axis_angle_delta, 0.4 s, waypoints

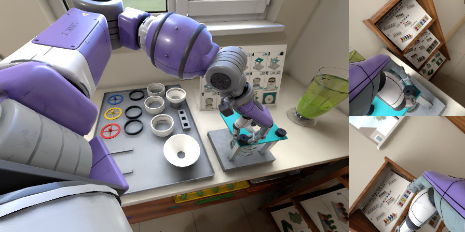R 264 -315 94, 98 21 0, 21 -98 0, 96, tips 15 -12 123, 21 106 124, 4 106 125, -13 107 122. L 455 108 168, 0 1 -100, -65 76 1, 19, tips 16 -29 124, 24 -63 126, 7 -63 125, -10 -43 56. Base. Head 50 46. Camera 147 61 504, 45 53 -72, 76 -65 0

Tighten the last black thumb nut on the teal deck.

right position: 0.0 0.0 0.0; thumb: 0.0 0.0 0.0; index: 0.0 0.0 0.0; middle: 0.0 0.0 0.0; ring: 0.0 0.0 0.0
left position: 0.1 0.0 -0.1; rotation: -0.01 -0.01 -1.00 37.0; gripper: 0.5; thumb: -0.1 -1.1 -0.2; index: -0.1 0.6 -0.1; middle: 0.0 0.5 -0.2; ring: 0.0 0.0 0.0
base: 0.0 0.0 0.0
